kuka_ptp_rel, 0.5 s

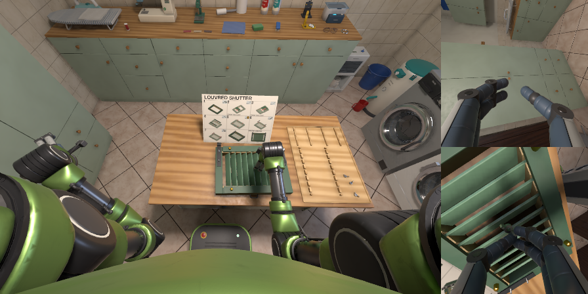R joints -3 -5 105 -9 -73 -151, 457 -192 97, -15 16 -98, -90 39 20, 0, tips 0 -4 144, 12 7 146, -12 4 145. L joints 51 0 141 0 -105 -4, 391 590 422, 64 72 -26, -20 -17 -96, 20, tips 0 19 146, 12 -18 147, -12 -18 147. Torso joints 762. Base. Camera 98 2 931, 49 1 -87, 2 -100 0

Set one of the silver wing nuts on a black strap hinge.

R: PTP_REL {A1 -17.89, A2 10.94, A3 -12.42, A4 0.19, A5 1.05, A6 -1.47}
L: PTP_REL {A1 0.07, A2 -0.03, A3 0.06, A4 0.05, A5 -0.01, A6 -0.03}
L: GRIP(20.0)
